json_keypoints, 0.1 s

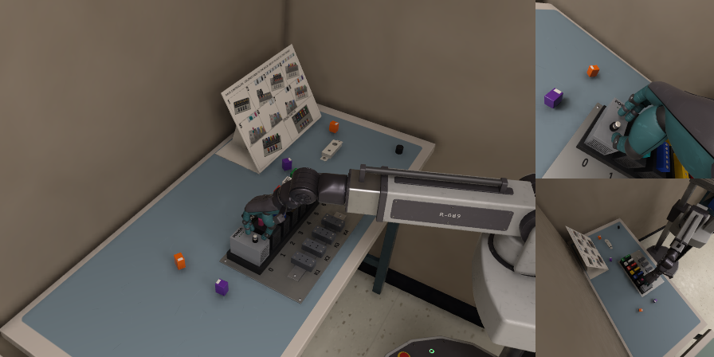R 699 30 122, 4 8 -100, 95 -31 2, 29, tips 15 26 122, 24 70 123, 6 70 123, -8 31 77, -18 32 69. Base. Camera 448 968 1142, 18 -74 -65, -97 -24 1
{"arm": {"points": [693.9, 20.9, 241.7, 675.4, 37.7, 121.8, 722.3, 22.2, 122.6], "thumb": [14.9, 25.8, 121.7], "index": [23.9, 70.3, 122.9], "middle": [5.8, 70.1, 122.6], "ring": [-8.4, 30.6, 77.0], "little": [-18.0, 31.7, 69.1]}, "base": [0.0, 0.0, 0.000]}

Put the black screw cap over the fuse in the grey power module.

{"arm": {"points": [683.6, 3.1, 266.2, 658.6, 21.2, 146.2, 717.3, 2.7, 147.0], "thumb": [15.0, 19.5, 121.7], "index": [23.9, 75.8, 122.8], "middle": [5.8, 75.5, 122.5], "ring": [-8.6, 31.3, 77.8], "little": [-18.0, 32.8, 70.5]}, "base": [-0.1, 0.0, 0.000]}
